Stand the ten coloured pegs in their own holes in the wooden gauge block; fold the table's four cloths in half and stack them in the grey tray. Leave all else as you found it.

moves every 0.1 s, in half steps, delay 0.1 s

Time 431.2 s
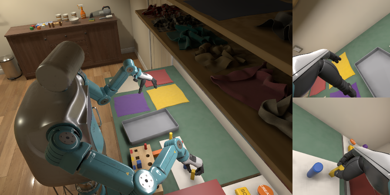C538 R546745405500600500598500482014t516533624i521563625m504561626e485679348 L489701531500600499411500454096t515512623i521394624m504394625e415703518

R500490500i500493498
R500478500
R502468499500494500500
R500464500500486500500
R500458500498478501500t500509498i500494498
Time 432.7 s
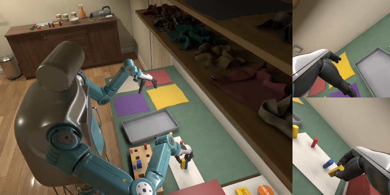C538 R531731413500600500592500539015t516532625i521562625m504561626e485671335 L489701531500600499411500454096t515512623i521394624m504394625e415703518

R455500522498468501500
R455500522500468500500e502490495
R455500522500468500500
R454500520501470502500
R452502521501470502500
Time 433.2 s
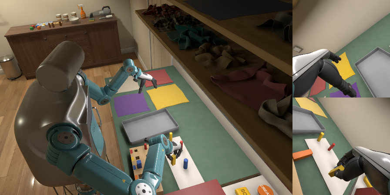C538 R519731418500600499577500564015t516532625i521562625m504561626e485669332 L489701531500600499411500454096t515512623i521394624m504394625e415703518

R455500522500468500500
R455500522500468500500
R455500522501468502500
R453500523501468502500
R455498522500468500500
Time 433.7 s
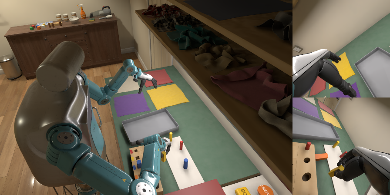C538 R507731424500600500555500583015t516532625i521562625m504561626e485669332 L489701531500600499411500454096t515512623i521394624m504394625e415703518

R455500522500468500500
R455500522500470500500
R455500522498470501500
R454500520498468501500e511488517
R453500519501468502500e510486515
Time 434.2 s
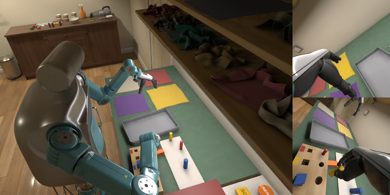C538 R495731430500600499530501595015t516532625i521562625m504561626e486668335 L489701531500600499411500454096t515512623i521394624m504394625e415703518

R452500512501468502500
R449498507500468500500
R450500504500470500500
R450500504501470502500
R450500504501468502500t501509498i499497499m500496498
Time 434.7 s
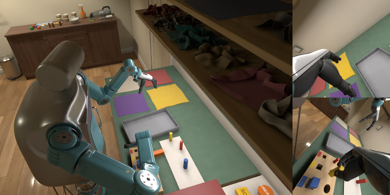C538 R482731433500600500501500600015t516532625i521562625m504561626e488666338 L489701531500600499411500454096t515512623i521394624m504394625e415703518

R452500503500468500500
R459504504500474500500
R468510504498480501500
R482518501
R493522499
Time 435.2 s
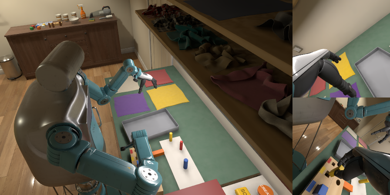C538 R472732433500600499478501598014t516532625i521563625m504560626e490665342 L489701531500600499411500454096t515512623i521394624m504394625e415703518

hold
R500506500
hold
hold
hold
R500500500502496499500
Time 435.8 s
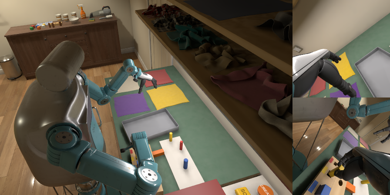C538 R471735433500600499478501598014t516532625i521563625m504560626e489667342 L489701531500600499411500454096t515512623i521394624m504394625e415703518

R500500500502492499500
R500502500502490499500
R499504498502488499500
R499504498502486499500t499508498i500495499
R499504498504486498500e507488505
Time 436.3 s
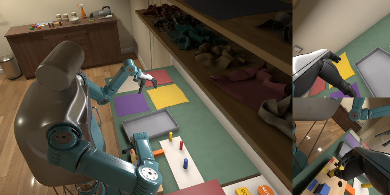C538 R471735433501600501470500595014t516532625i521563625m504560626e490666343 L489701531500600499411500454096t515512623i521394624m504394625e415703518

R498504501504488498500
R499502498502492499500
R499500498500496500500
hold
hold
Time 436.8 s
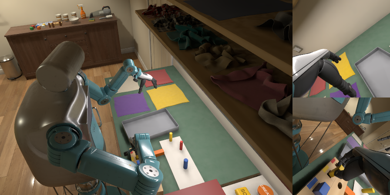C538 R471736433502600502463498593014t516532625i521563625m504560626e491664344 L489701531500600499411500454096t515512623i521394624m504394625e415703518

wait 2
R497502499
hold
R499504498
R500506500
R500510500
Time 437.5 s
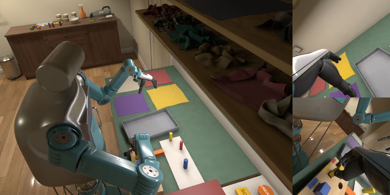C538 R471737433502600502463498593014t516532625i521563625m504560626e491664344 L489701531500600499411500454096t515512623i521394624m504394625e415703518

R500512500
R500514500
R500516500
R500516500
R500516500
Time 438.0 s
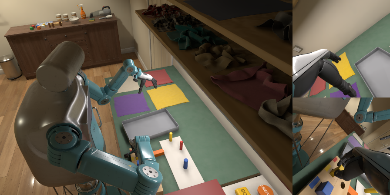C538 R471740433501600502463498593014t516532625i521563625m504560626e490666344 L489701531500600499411500454096t515512623i521394624m504394625e415703518

R500516500
R500516500
R500512500
R500506500
R500504500
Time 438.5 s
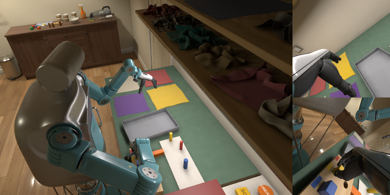C538 R471744433501600502463498593014t516532625i521563625m504560626e490668345 L489701531500600499411500454096t515512623i521394624m504394625e415703518

hold
hold
Rt499506498i500497499m500497499
Rt500502500i500499500m500499500
Rt500499500i500501500m500501500
Rt500499500i500501500m500501500
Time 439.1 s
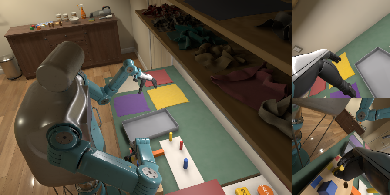C538 R471744433502600502463498593015t516532625i521563625m504561626e489669345 L489701531500600499411500454096t515512623i521394624m504394625e415703518

Rt500498500i500502500m500502500
Rt500498500i500503500m500503500
Rt500494500i500506500m500506500
Ri500504500
Rt500497500i500501500
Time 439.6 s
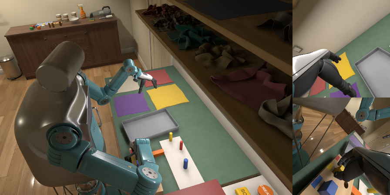C538 R471744433502600502463498593023t515528625i521567625m504565626e489669345 L489701531500600499411500454096t515512623i521394624m504394625e415703518

hold
hold
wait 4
R500492500
R500482500
R500470500
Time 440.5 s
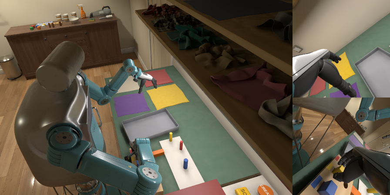C538 R471743433502600502463498593028t515525625i521568625m504568626e489668345 L489701531500600499411500454096t515512623i521394624m504394625e415703518

R500462500
R500466500
R500476500
R500488500
hold
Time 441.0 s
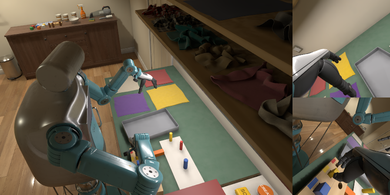C538 R471736433502600502463498593028t515525625i521568625m504568626e491664343 L489701531500600499411500454096t515512623i521394624m504394625e415703518

hold
R500500500
hold
R505500502t500497499i500503500m500503499
R515498506500506500500
R528496510500512500500t500498500
R539496513500516500500m500501500
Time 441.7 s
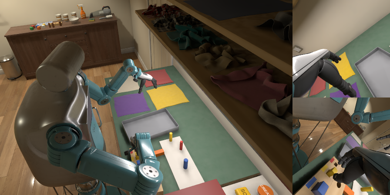C538 R473735434502600502465498594033t515523624i521571625m504571625e491664343 L489701531500600499411500454096t515512623i521394624m504394625e415703518

R552496515500522500500
R563496520500526500500
R571496523498530501500e506494515
R574494523500532500500e506492519
R574492523500532500500
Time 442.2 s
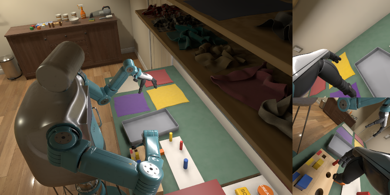C538 R488734438501600501487499599034t515522625i521571625m504571625e491664346 L489701531500600499411500454096t515512623i521394624m504394625e415703518

R574494523500530500500
R574496523500530500500
R574494523500530500500
R574494523500532500500
R574494523499532498500
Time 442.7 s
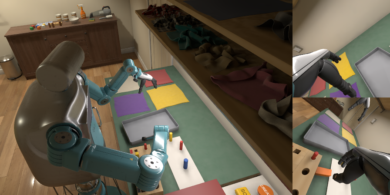C538 R508732445500600501515499599034t515522625i521571625m504571625e493663352 L489701531500600499411500454096t515512623i521394624m504394625e415703518

R573494522499530498500
R572494524500530500500
R572494524500532500500e503494544
R571496523500532500500e503492548
R563508520499526498500
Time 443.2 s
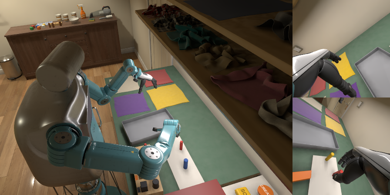C538 R527731451500600500542500591034t515522625i521571625m504571625e493664362 L489702531500600499411500454096t515512623i521394624m504394625e415703518

R547532515499518498500
R527548508501512497500
R511554503
R503548501
R500538500
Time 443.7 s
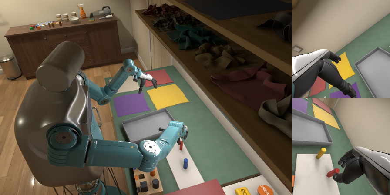C538 R536740454500600500553500584034t515522625i521571625m504571625e491668373 L489701531500600499411500454096t515512623i521394624m504394625e415703518

R500524500500500500500
hold
hold
hold
Rt500506500i500495500m500496500
hold
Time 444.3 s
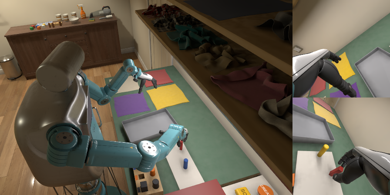C538 R536745454500600500554500584034t515522625i521571625m504571625e490671375 L489701531500600499411500454096t515512623i521394624m504394625e415703518

Rt500506500i500495500m500496500
Rt500505500i500495500m500496500
Rt500505500i500495500m500496500
Rt500505500i500495500m500496500
Rt500505500i500495500m500496500
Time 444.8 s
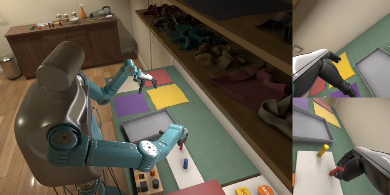C538 R536745454500600500553500585018t515531625i521563625m504565625e490671375 L489701531500600499411500454096t515512623i521394624m504394625e415703518

Rt500505500i500495500m500496500
Rt500500499i500500499m500495500
Rt500505498i500497499m500500499
Rt500510497i500495498m500500499
Rt501513496i499493498m500499499
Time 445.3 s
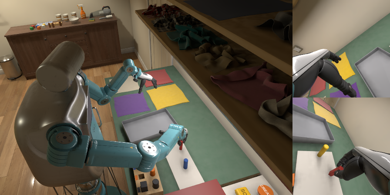C538 R536745454500600500553500585013t516533625i521560625m504560625e490671375 L489701531500600499411500454096t515512623i521394624m504394625e415703518

Ri499493498m500497499
hold
Rt501510497i500492497m501496498
hold
hold
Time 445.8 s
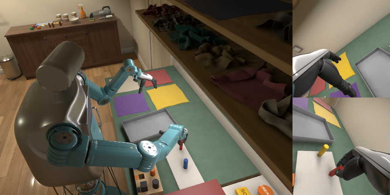C538 R536745453500600500554500584011t515535624i521560626m504562625e490671375 L489701531500600499411500454096t515512623i521394624m504394625e415703518

R500488500
R500476500500498500500
R500460500500494500500
R497450499500488500500
R484444495500482500500
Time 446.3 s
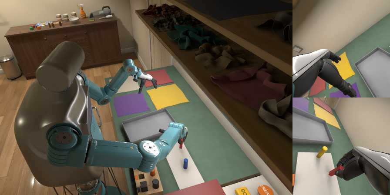C538 R536740454500600500552500586011t515535624i522559625m504562625e491669373 L489701531500600499411500454096t515512623i521394624m504394625e415703518

R465450490501476502500e515468460
R443468483501476502500
R429488477498476501500
R419500476498476501500
R419500476500476500500
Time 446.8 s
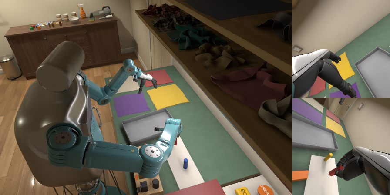C538 R525730450501600500534500594011t515535624i522559625m504562625e494663362 L489701531500600499411500454096t515512623i521394624m504394625e415703518

R419502476501478502500
R421502477499478503500
R421502477499476503500t502511497i499493498e496496468
R421500477500476500500e497494470
R421498477500478500500
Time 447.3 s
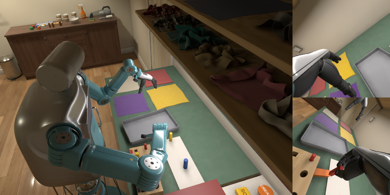C538 R504730444500600500514500599011t515535624i522559625m504562625e493663351 L489701531500600499411500454096t515512623i521394624m504394625e415703518

R420500478499478503500
R420500487499476503500
R419500498500476500500
R422500515500476500500
R426502527499478503500
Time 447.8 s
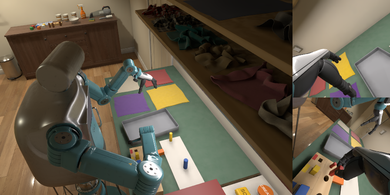C538 R483730440501600501493500600011t516535624i521560625m504562625e491664346 L489701531500600499411500454096t515512623i521394624m504394625e415703518

R437504530499480503500
R452510524500484500500
R471516514
R489522504
R498516501
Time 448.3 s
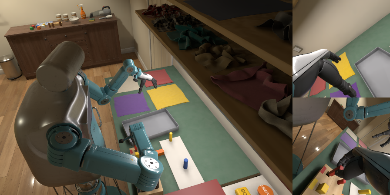C538 R469732446500600500478500597011t516535624i521560625m504562625e491668354 L489701531500600499411500454096t515512623i521394624m504394625e415703518

hold
hold
hold
R502502499501502502500
R502504499503508501500
R499506498504514500500
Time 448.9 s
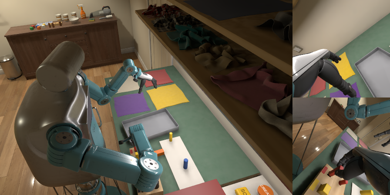C538 R468734446500600501478499598011t516535624i521560625m504562625e491669354 L489701531500600499411500454096t515512623i521394624m504394625e415703518

R499506498507516501500
R502506499507514501500
R499506498504510500500e493510490
hold
R500500500500502500500
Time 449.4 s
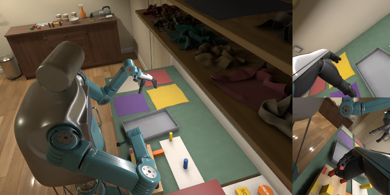C538 R468736446500600505490495599011t516535624i521560625m504562625e488674350 L489701531500600499411500454096t515512623i521394624m504394625e415703518

hold
hold
R501502502
hold
R501502502
R500504500
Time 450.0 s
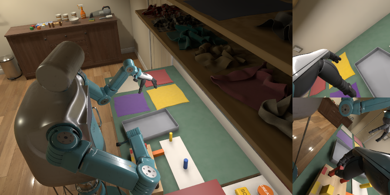C538 R468736446500600505491495599011t516535624i521560625m504562625e488674351 L489701531500600499411500454096t515512623i521394624m504394625e415703518

R500506500
R500510500
R500512500
R500514500
R500514500
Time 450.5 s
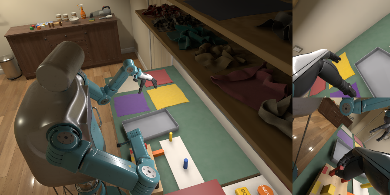C538 R469738446500600505491495599011t516535624i521560625m504562625e488675351 L489701531500600499411500454096t515512623i521394624m504394625e415703518

R500516500
R500516500
R500516500
R500514500
R500512500
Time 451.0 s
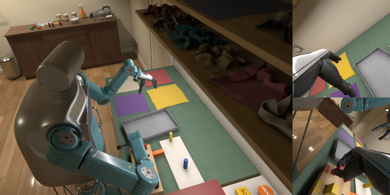C538 R469742446500600505491495599011t516535624i521560625m504562625e487677351 L489701531500600499411500454096t515512623i521394624m504394625e415703518

R500508500
R500504500
hold
Rt502510497i499492497
hold
hold
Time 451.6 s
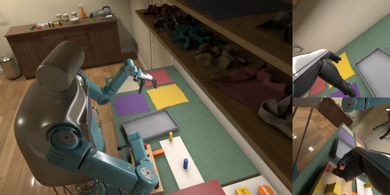C538 R469744446500600505491495599011t516535624i521560625m504561625e486678351 L489701531500600499411500454096t515512623i521394624m504394625e415703518

Rt501505499i500496499m500498500
Rt499500500i501500500m500500501
Rt500499500i500501500m500501500
Rt500499500i500502500m500502500
Rt500498500i500502500m500503500
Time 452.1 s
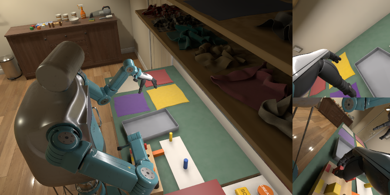C538 R469744446500600505491495599013t515533625i521561625m504562625e486678351 L489701531500600499411500454096t515512623i521394624m504394625e415703518

Rt500497500i500503500m500503500
Rt500495500i500504500m500504500
R500500500m500502500
hold
Rm500499500
